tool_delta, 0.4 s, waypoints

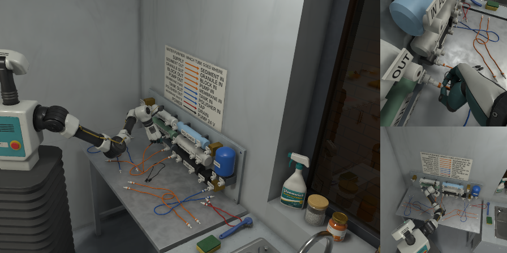R -145 1005 1849, 13 83 54, 51 41 -76, 0, tips 16 37 106, 19 53 108, 6 45 63, -10 43 56, -22 42 51. Base. Camera 1970, 2 44 90, 100 -5 0

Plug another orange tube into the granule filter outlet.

R495502499t502507497i502493496m500500500r500500500l500500500 B500500500
